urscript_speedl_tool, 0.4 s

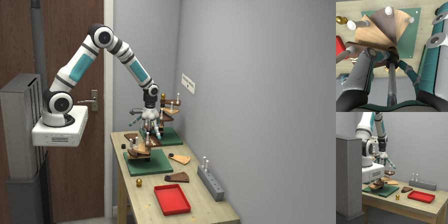R -52 825 1701, 0 100 0, 65 0 76, 30, tips 0 -22 146, 112 -36 130, 14 19 147, -14 19 147, -113 -37 129. Base. Camera 1017, 3 38 92, 100 -7 0

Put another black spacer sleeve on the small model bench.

speedl(in_tool([0.000, 0.000, 0.000, 0.00, 0.00, 0.00]), a=5)
rq_move(240)
set_thumb([0.000, 0.016, -0.003])
set_index([0.000, 0.000, 0.000])
set_middle([-0.009, -0.013, -0.003])
set_ring([0.004, -0.007, -0.002])
set_little([0.000, 0.000, 0.000])
set_base([0.000, 0.000, 0.000])
